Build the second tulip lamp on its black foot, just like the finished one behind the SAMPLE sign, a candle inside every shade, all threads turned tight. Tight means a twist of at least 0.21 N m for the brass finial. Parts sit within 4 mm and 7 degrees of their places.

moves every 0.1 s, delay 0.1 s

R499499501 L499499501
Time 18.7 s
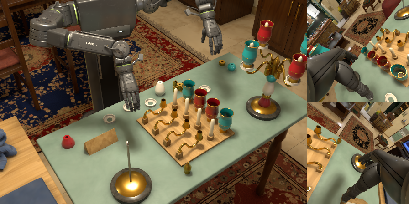C542 R478718496500600500534500406081t513490603i518589604m503590605r489590602l476588586e395659526 L556698558500600500466500594081t513510603i518411604m503410605r489410602l476412586e563661655

R499497501 L499497501
R499493501e501494500 L499493501e500492499
R499486501e501487500 L498486501e500485499
R498478500e501479500 L498477501e500477499
R498470501e500474500 L498470501e499471499
R498467501e500472500 L499466501e499468499
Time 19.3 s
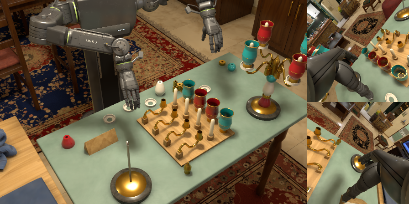C542 R478714496500600500534500406081t513490603i518589604m503590605r489590602l476588586e395654526 L556693558500600500466500594081t513510603i518411604m503410605r489410602l476412586e563656655

R499466501e500471500 L499466501e499467499
R499468500e501471500 L499468501e499468499
R499471500e501472500 L499471501e500470500
R499471500e501472500 L498471501e500470499
R498471501e501472500 L498470501e500470499
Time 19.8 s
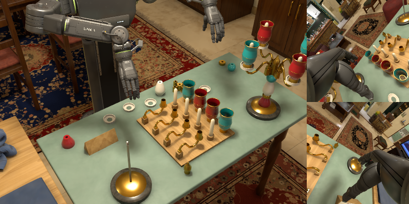C542 R478701496500600500534500406081t513490603i518589604m503590605r489590602l476588586e395642526 L557681558500600500466500594081t513510603i518411604m503410605r489410602l476412586e563644655

R498472501e501473500 L498472501e500471499
R498472501e501473500 L499472501e500472499
R499473501e501474500 L499473501e500472500
R499472501e501474500 L499472501e500472500
R499473501e501474500 L498473501e500472500
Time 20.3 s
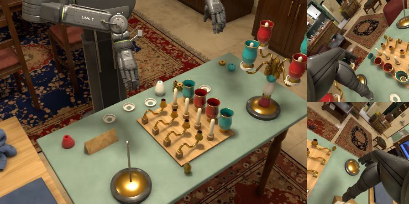C542 R478690496500600500534500406081t513490603i518589604m503590605r489590602l476588586e395631526 L557670558500600500466500594081t513510603i518411604m503410605r489410602l476412586e563633655

R498474500e501475500 L498473502e500472499
R498474500e501475499 L498474502e500473499
R498478500e501476499 L499477501e501475499
R499483501e502481499 L499483501e501480499
hold
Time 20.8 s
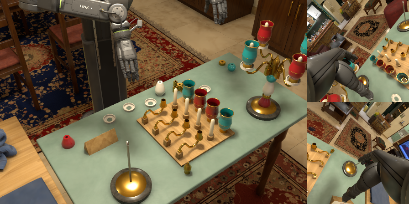C542 R478681496500600500534500406081t513490603i518589604m503590605r489590602l476588586e395622526 L556660558500600500466500594081t513510603i518411604m503410605r489410602l476412586e563623655

hold
hold
hold
B502499498
B510496490
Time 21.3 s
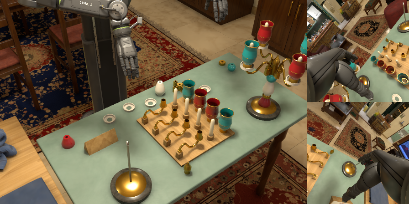C542 R478679496500600500534500406081t513490603i518589604m503590605r489590602l476588586e395620525 L557658558500600500466500594081t513510603i518411604m503410605r489410602l476412586e563622654

B522491477
B533486464
L497501493 B542482454
B547480449
B548479448
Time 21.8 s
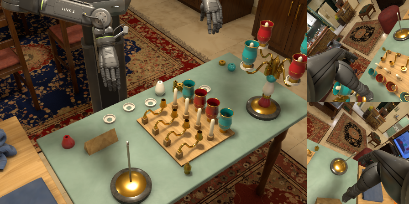C542 R458680473500600500521500402081t513490603i518589604m503590605r489590602l476588586e379621513 L544659524500600500479500598081t513510603i518411604m503410605r489410602l476412586e563621618

B545481452
B537484460
B526489471
B514494485
hold
